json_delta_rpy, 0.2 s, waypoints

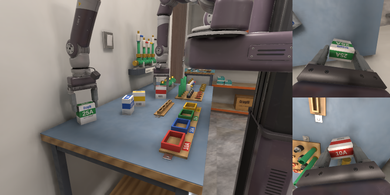R 349 -281 917, -1 0 -100, 95 31 -1, 67. L 522 176 917, 0 0 -100, 37 93 0, 76. Base. Camera 56 609 1121, 39 -88 -28, -91 -41 0

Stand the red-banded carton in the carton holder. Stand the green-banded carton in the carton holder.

{"right": {"position": {"x": 0.3, "y": -0.4, "z": -0.2}, "rotation": {"roll": 0.3, "pitch": 0.0, "yaw": 0.0}, "grip": 0.68}, "left": {"position": {"x": 0.4, "y": 0.2, "z": 0.0}, "grip": 0.68}, "base": {"forward": 0.1, "left": 0.0, "turn_left": 0.0}}
